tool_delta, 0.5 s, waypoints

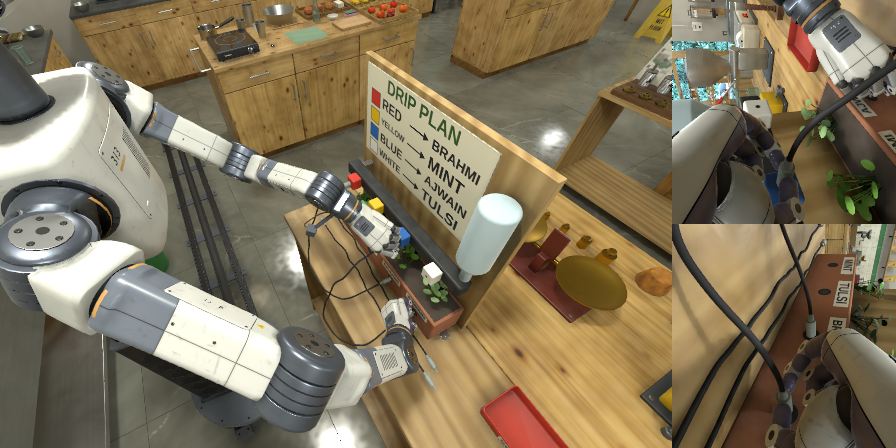R 155 838 355, 64 68 36, -49 0 87, 3, tips 18 34 106, 20 58 108, 6 45 63, -10 44 56, -22 42 50. L 108 642 464, 64 71 30, -43 1 91, 2, tips 20 -35 107, 19 -58 108, 6 -45 63, -10 -43 56, -22 -42 51. Base. Camera 885, -4 77 64, 100 5 0

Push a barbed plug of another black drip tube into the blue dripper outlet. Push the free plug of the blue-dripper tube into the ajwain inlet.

R499502502500500500497t500515491i501484490m500500500r500500500l500500500 L493504511500500500498t502473479i506526480m500500500r501500499l501501501 B500500500
